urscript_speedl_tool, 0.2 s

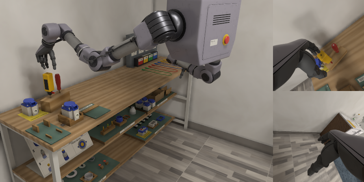R 382 583 1664, -1 100 5, 98 0 19, 96, tips 15 -12 123, 26 105 124, 5 106 125, -16 106 122, -40 102 103. L -482 401 1296, 11 99 -8, 78 -13 -61, 69, tips 15 -5 124, 24 -88 125, 5 -89 125, -11 -40 66, -27 -38 59. Base. Camera 1455, 0 39 92, 100 -1 0

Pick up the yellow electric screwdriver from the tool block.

speedl(in_tool([0.000, 0.000, 0.000, 0.00, 0.00, 0.00]), a=5) # right
rq_move(0) # right
set_thumb([0.000, 0.000, 0.000]) # right
set_index([0.000, 0.000, 0.000]) # right
set_middle([0.000, 0.000, 0.000]) # right
set_ring([0.000, 0.000, 0.000]) # right
set_little([0.000, 0.000, 0.000]) # right
speedl(in_tool([0.017, -0.121, 0.033, 0.36, 0.05, -0.88]), a=5) # left
rq_move(72) # left
set_thumb([0.000, 0.000, 0.000]) # left
set_index([0.000, 0.000, 0.000]) # left
set_middle([0.000, 0.000, 0.000]) # left
set_ring([0.000, 0.000, 0.000]) # left
set_little([0.000, 0.000, 0.000]) # left
set_base([0.000, 0.000, 0.00])
